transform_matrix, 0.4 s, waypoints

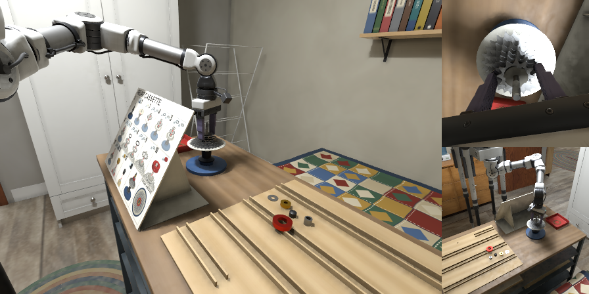R 748 62 129, 0 -1 -100, -91 -41 1, 60. Base. Camera 345 -548 377, 56 74 -38, 80 -60 3
matrix: 0.413 -0.911 -0.002 0.748 -0.911 -0.413 -0.007 0.062 0.006 0.005 -1.000 0.129; gripper: 0.060
base: 0.000 0.000 0.000

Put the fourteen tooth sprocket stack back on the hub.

matrix: 0.413 -0.911 -0.002 0.748 -0.911 -0.413 -0.007 0.062 0.006 0.005 -1.000 0.128; gripper: 0.071
